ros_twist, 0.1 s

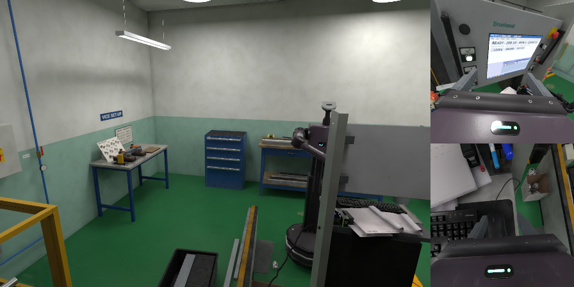R 512 -7 187, 50 -1 -86, -3 -100 -1, 66. L 541 479 641, 85 -51 -11, -51 -86 0, 110. Base. Camera 2391 -457 1052, -94 -24 -25, -25 97 0

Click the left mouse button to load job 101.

right_twist: {linear: {x: -0.100, y: -0.080, z: 0.131}, angular: {x: 0.00, y: 0.00, z: 0.00}}
right_gripper: {position: 0.090}
left_twist: {linear: {x: 0.000, y: 0.000, z: 0.000}, angular: {x: 0.00, y: 0.00, z: 0.00}}
left_gripper: {position: 0.110}
cmd_vel: {linear: {x: 0.000, y: 0.000}, angular: {z: 0.00}}
